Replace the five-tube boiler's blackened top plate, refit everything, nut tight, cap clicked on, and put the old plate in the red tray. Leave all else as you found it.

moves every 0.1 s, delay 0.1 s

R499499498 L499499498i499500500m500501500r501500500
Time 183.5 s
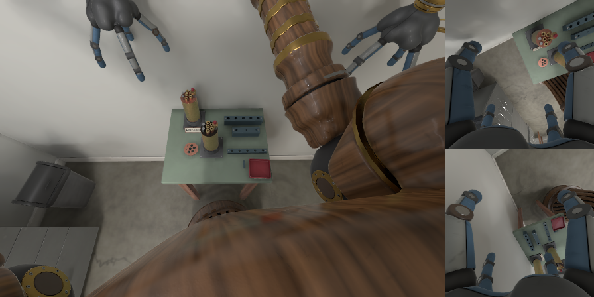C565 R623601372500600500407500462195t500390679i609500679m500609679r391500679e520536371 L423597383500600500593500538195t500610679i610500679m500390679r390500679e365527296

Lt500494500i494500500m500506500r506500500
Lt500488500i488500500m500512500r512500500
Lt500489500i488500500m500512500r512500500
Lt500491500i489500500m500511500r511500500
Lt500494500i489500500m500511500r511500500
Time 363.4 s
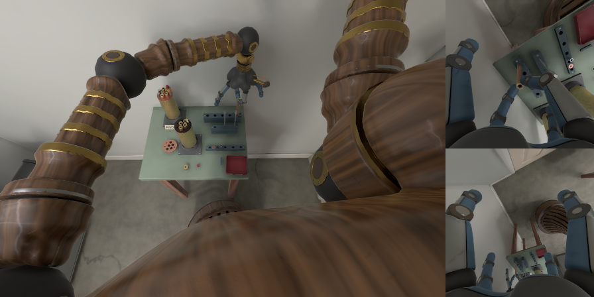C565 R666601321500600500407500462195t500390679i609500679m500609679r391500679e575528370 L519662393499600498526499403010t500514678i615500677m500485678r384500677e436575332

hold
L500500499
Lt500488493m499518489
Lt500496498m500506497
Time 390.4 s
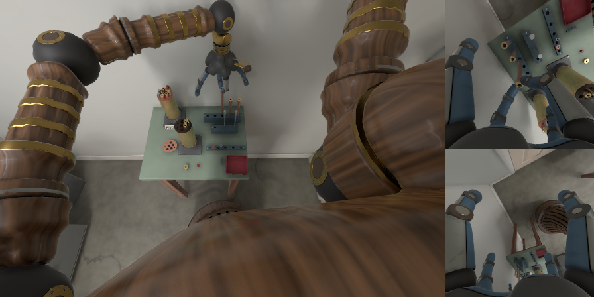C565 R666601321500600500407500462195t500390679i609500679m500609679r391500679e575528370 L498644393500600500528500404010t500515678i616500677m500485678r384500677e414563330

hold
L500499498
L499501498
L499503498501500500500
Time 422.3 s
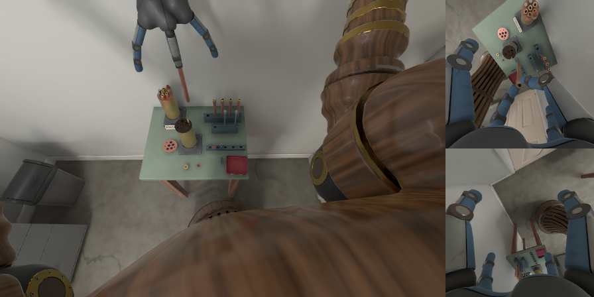C565 R666601321500600500407500462195t500390679i609500679m500609679r391500679e576528371 L467591369500600499472501596010t500514678i615500677m500485678r384500677e380527309

L512538529
L513540529
L513539528502501500500
L512539526
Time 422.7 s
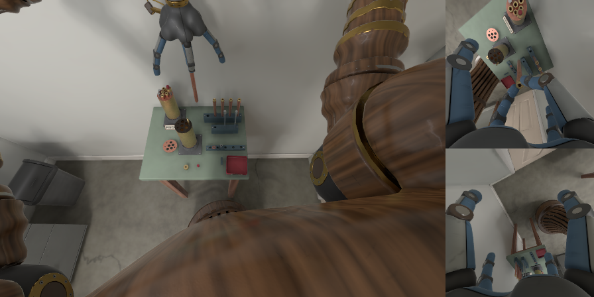C565 R666601321500600500407500462195t500390679i609500679m500609679r391500679e576528370 L473608382500600499473501596010t500514678i615500677m500485678r384500677e389537318

L511539523
L509539520
L507539515
L504539510
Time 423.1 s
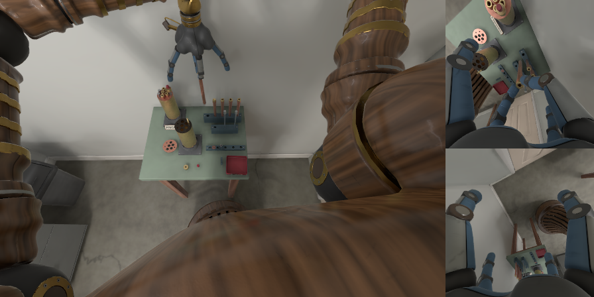C565 R666601321500600500407500462195t500390679i609500679m500609679r391500679e576528370 L477626391500600499473501596010t500514678i615500677m500485678r384500677e396547323

L502540506e506528505
L501538502
L500532500
L500523499
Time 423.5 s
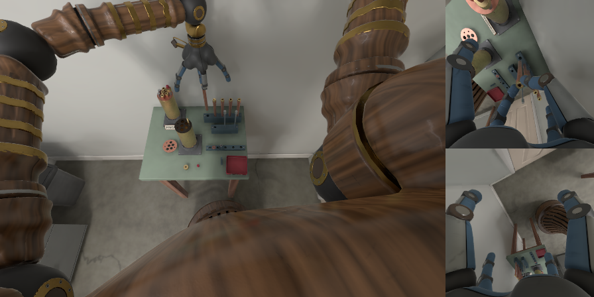C565 R666601321500600500407500462195t500390679i609500679m500609679r391500679e576528370 L477640392500600500473500596010t500514678i615500677m500485678r384500677e398557325

L500512498
hold
hold
hold
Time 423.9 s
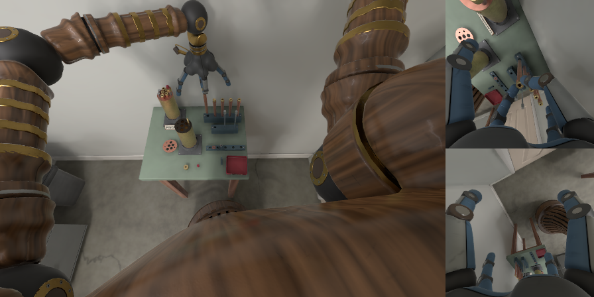C565 R666601321500600500407500462195t500390679i609500679m500609679r391500679e576528370 L477644392500600500473500596010t500514678i615500677m500485678r384500677e398559325

hold
hold
hold
hold
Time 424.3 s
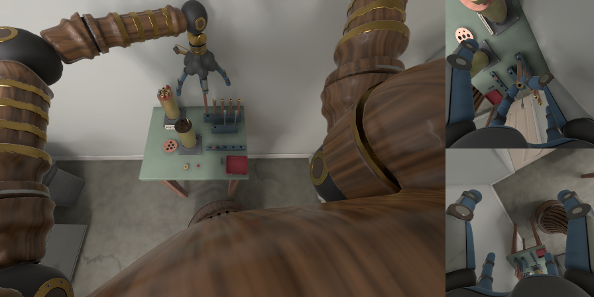C565 R666601321500600500407500462195t500390679i609500679m500609679r391500679e576528370 L477644392500600500473500596010t500514678i615500677m500485678r384500677e398559325

hold
hold
L499500498
L499501499
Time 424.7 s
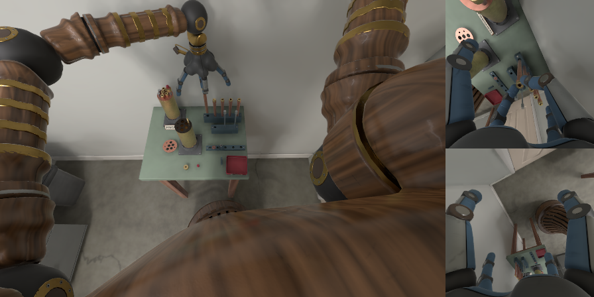C565 R666601321500600500407500462195t500390679i609500679m500609679r391500679e576528370 L477644392500600500473500596010t500514678i615500677m500485678r384500677e398559325

L500502499
L501504499
L501506499
L500506499
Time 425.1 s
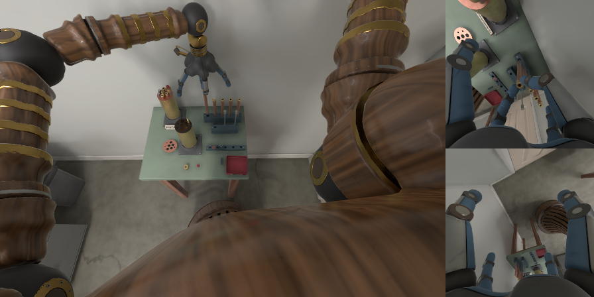C565 R666601321500600500407500462195t500390679i609500679m500609679r391500679e576528370 L478646393500600500473500596010t500514678i615500677m500485678r384500677e398560325

L500505498
L500504498
L500503499
L500501499
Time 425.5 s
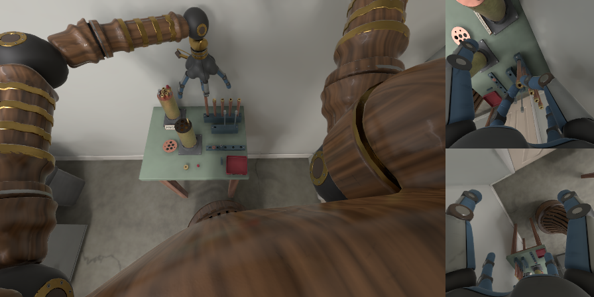C565 R666601321500600500407500462195t500390679i609500679m500609679r391500679e576528370 L478649393500600500473500596010t500514678i615500677m500485678r384500677e399561325

hold
L499499498
hold
hold
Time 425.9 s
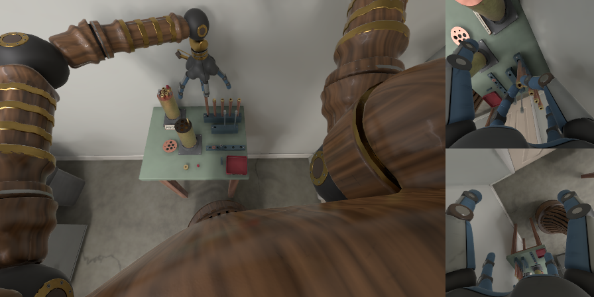C565 R666601321500600500407500462195t500390679i609500679m500609679r391500679e576528370 L478649393500600500473500596010t500514678i615500677m500485678r384500677e399562325

hold
hold
hold
L499500498
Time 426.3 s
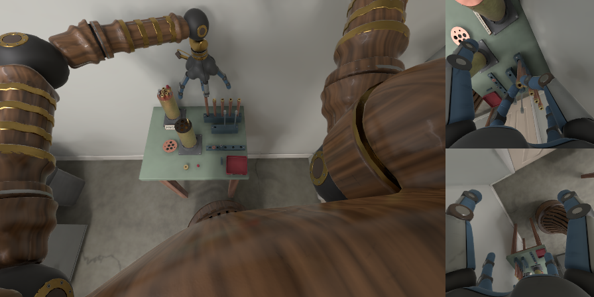C565 R666601321500600500407500462195t500390679i609500679m500609679r391500679e576528370 L478649393500600500473500596010t500514678i615500677m500485678r384500677e399562325

L499501498
L499502498
L499502498
L499503498
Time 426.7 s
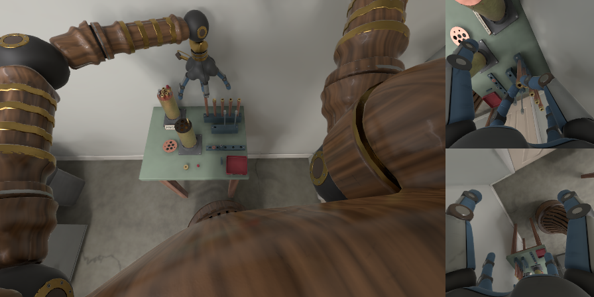C565 R666601321500600500407500462195t500390679i609500679m500609679r391500679e576528370 L478650393500600500473500596010t500514678i615500677m500485678r384500677e399562325

hold
hold
hold
hold
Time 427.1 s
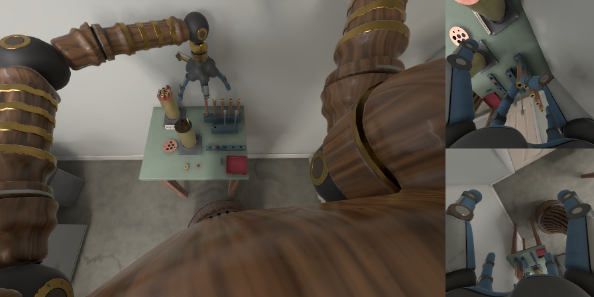C565 R666601321500600500407500462195t500390679i609500679m500609679r391500679e576528370 L478651393500600500473500596010t500514678i615500677m500485678r384500677e399563325

L500503498
L500508498
L499513497
L499515497501500500500
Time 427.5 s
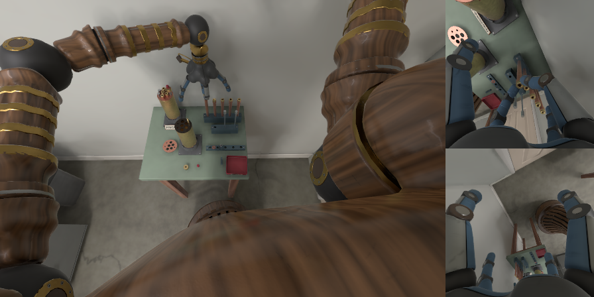C565 R666601321500600500407500462195t500390679i609500679m500609679r391500679e576528370 L478655392500600500473500596010t500514678i615500677m500485678r384500677e399565325

L499516498
L499514498
L499511498
L500507498
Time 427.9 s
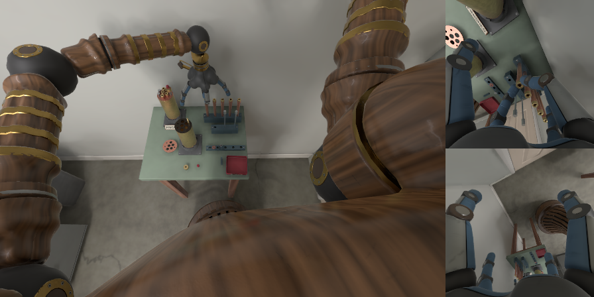C565 R666601321500600500407500462195t500390679i609500679m500609679r391500679e576528370 L478661392500600501473499596010t500514678i615500677m500485678r384500677e399568325

hold
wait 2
L499500499t500487493m501518489
Lt500495498m500506497
Lt500501500m500499500
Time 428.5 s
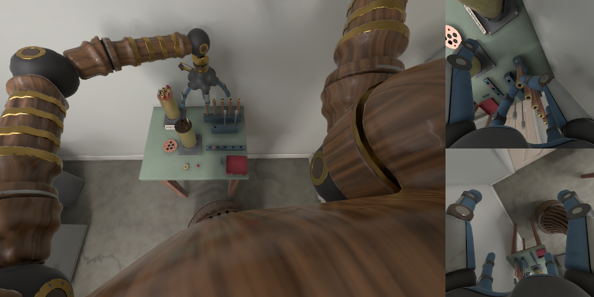C565 R666601321500600500407500462195t500390679i609500679m500609679r391500679e576528371 L478662392500600501473499596011t500515679i615500677m500485678r384500677e400569326

Lt500501500m500499500
Lt500502499m500499499
Lt500502499m500498499
Lt500506500i506500497m500494500r494500497
Lt500507501i518500490m500493501r483500491
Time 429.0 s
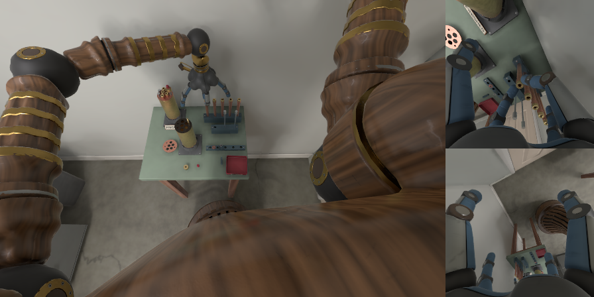C565 R666601321500600500407500462195t500390679i609500679m500609679r391500679e576528370 L478662392500600501473499596018t500519678i616500677m500481677r384500677e400569325

Li520500489m500495501r481500489
Lt500502500i520500488m500498501r484500490
Li515500489r486500490
Li510500492r488500491
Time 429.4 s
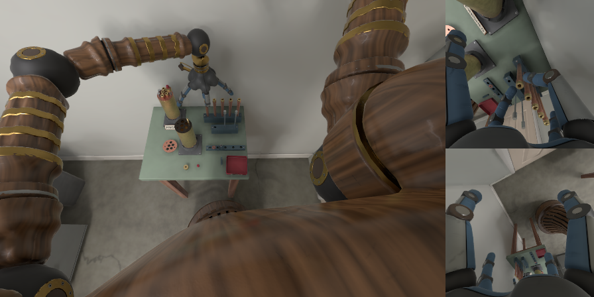C565 R666601321500600500407500462195t500390679i609500679m500609679r391500679e576528370 L478662392500600501473499596027t500524679i638500664m500477679r365500666e400569325

Lr492500493
Li505500496r496500496
Li505500496
Li503500497
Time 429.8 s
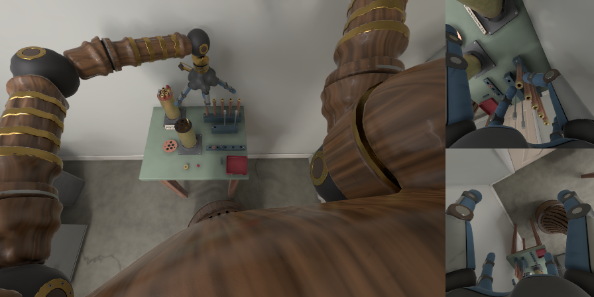C565 R666601321500600500407500462195t500390679i609500679m500609679r391500679e576528370 L478662392500600501473499596027t500523679i645500659m500477679r355500658e400569325

Lr499500499
Li501500499
L499498498i503500497
L499494498i504500496
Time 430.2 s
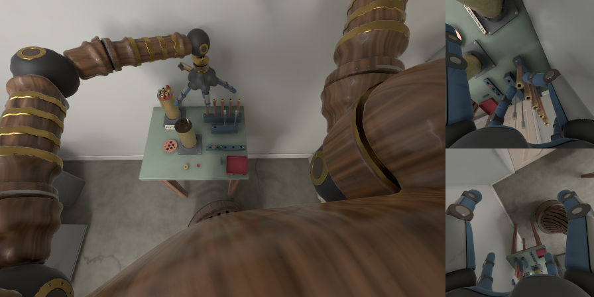C565 R666601321500600500407500462195t500390679i609500679m500609679r391500679e576528370 L478662392500600501473499596027t500523679i643500660m500477679r354500657e400569325

L499489498
L499480499500499499500
L499471498500497499500
L497468494500494500500
